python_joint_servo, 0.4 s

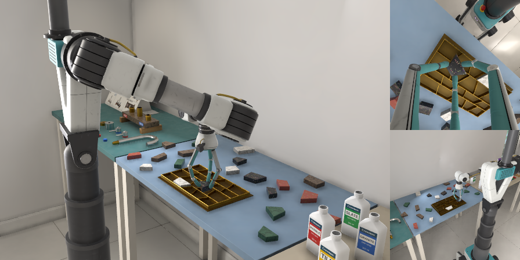R joints 65 24 -97 110 63 -83 -17, 454 14 68, 0 -1 -100, -27 96 0, 36, tips 0 -24 199, 21 13 199, -22 12 200. Torso joints 491. Base. Camera -234 -1247 752, 43 85 -31, 89 -45 0
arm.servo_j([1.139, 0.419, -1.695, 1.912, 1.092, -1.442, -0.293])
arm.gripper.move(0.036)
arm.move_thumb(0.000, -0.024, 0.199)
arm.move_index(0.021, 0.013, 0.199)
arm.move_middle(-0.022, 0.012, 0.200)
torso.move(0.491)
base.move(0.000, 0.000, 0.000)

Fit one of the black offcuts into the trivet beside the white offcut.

arm.servo_j([1.157, 0.244, -1.766, 1.832, 1.097, -1.410, -0.603])
arm.gripper.move(0.021)
arm.move_thumb(0.000, -0.010, 0.195)
arm.move_index(0.006, 0.004, 0.194)
arm.move_middle(-0.004, 0.001, 0.194)
torso.move(0.490)
